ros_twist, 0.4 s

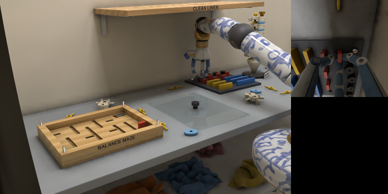R 673 -59 32, 1 1 -100, 84 -54 0, 11, tips 0 -14 147, 12 7 147, -12 7 147. Base. Camera -435 969 433, 80 -51 -32, -54 -84 -3

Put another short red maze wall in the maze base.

twist: {linear: {x: 0.000, y: 0.000, z: 0.000}, angular: {x: 0.00, y: 0.00, z: 0.00}}
gripper: {position: 0.000}
thumb: {thumb_x: 0.000, thumb_y: 0.007, thumb_z: -0.004}
index: {index_x: -0.011, index_y: -0.008, index_z: -0.007}
middle: {middle_x: 0.012, middle_y: -0.007, middle_z: -0.006}
cmd_vel: {linear: {x: 0.000, y: 0.000}, angular: {z: 0.000}}
